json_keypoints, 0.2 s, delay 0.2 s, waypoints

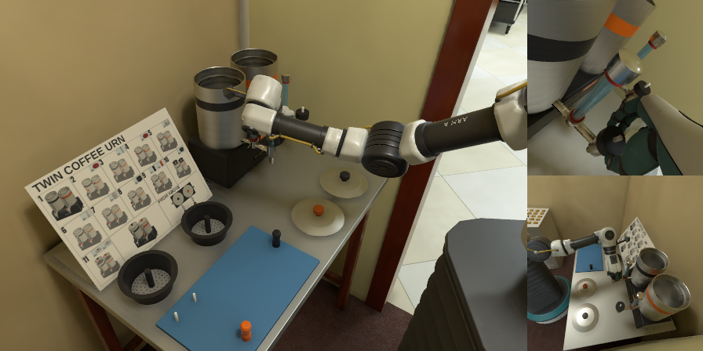R 456 -591 196, 0 0 -100, -31 -95 0, 31, tips 9 25 124, 25 71 125, 6 71 125, -10 41 57, -22 41 52. Base. Camera 419 346 833, 5 -77 -64, -100 -7 1
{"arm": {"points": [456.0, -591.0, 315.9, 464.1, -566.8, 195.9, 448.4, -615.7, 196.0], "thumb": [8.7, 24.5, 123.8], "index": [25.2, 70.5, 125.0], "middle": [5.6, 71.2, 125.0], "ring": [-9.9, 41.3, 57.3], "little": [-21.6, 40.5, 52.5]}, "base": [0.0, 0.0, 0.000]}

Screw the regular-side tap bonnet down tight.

{"arm": {"points": [455.8, -591.0, 316.1, 465.6, -575.1, 196.1, 445.6, -606.5, 196.1], "thumb": [22.1, 56.8, 112.6], "index": [21.8, 55.2, 120.3], "middle": [6.1, 56.0, 119.3], "ring": [-10.0, 41.6, 56.5], "little": [-21.3, 40.7, 52.2]}, "base": [0.0, -0.4, 0.000]}
